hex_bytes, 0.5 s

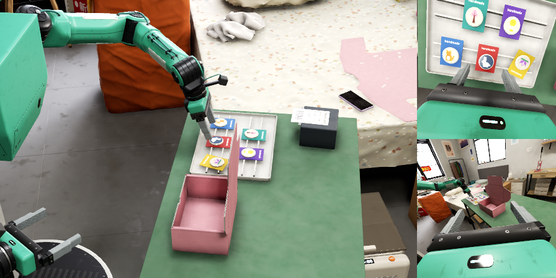R -338 993 1044, 68 7 73, 73 -1 -69, 110. L -21 1223 1719, 30 95 -4, -13 0 -99, 76. Base. Camera 1290, -1 59 80, 100 2 0

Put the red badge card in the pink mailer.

80080080080080080000086C8079208027F37FF4F2800800800
